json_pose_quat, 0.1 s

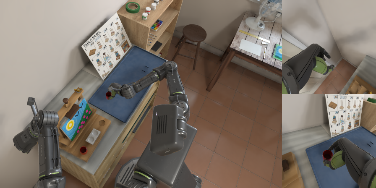R 485 -230 110, 33 31 -89, 65 -76 -2, 21, tips 15 22 124, 15 72 126, 7 45 63, -10 43 56, -22 42 51. L 536 276 379, 19 -9 -98, -42 -91 0, 15, tips 15 -26 125, 15 -68 126, 6 -44 74, -10 -41 66, -21 -39 60. Base. Camera 49 358 1276, 19 -51 -84, -87 -49 10
{"right": {"position": [0.485, -0.230, 0.110], "rotation": [0.093, -0.913, -0.334, -0.217], "gripper": 0.021, "thumb": [0.015, 0.022, 0.124], "index": [0.015, 0.072, 0.126], "middle": [0.007, 0.045, 0.063], "ring": [-0.010, 0.043, 0.056], "little": [-0.022, 0.042, 0.051]}, "left": {"position": [0.536, 0.276, 0.379], "rotation": [0.021, 0.970, -0.217, 0.105], "gripper": 0.015, "thumb": [0.015, -0.026, 0.125], "index": [0.015, -0.068, 0.126], "middle": [0.006, -0.044, 0.074], "ring": [-0.010, -0.041, 0.066], "little": [-0.021, -0.039, 0.060]}, "base": [0.000, 0.000, 0.000]}

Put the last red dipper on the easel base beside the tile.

{"right": {"position": [0.468, -0.180, 0.109], "rotation": [0.106, -0.891, -0.387, -0.215], "gripper": 0.005, "thumb": [0.016, 0.034, 0.122], "index": [0.016, 0.060, 0.123], "ring": [-0.011, 0.043, 0.056], "little": [-0.021, 0.041, 0.051]}}
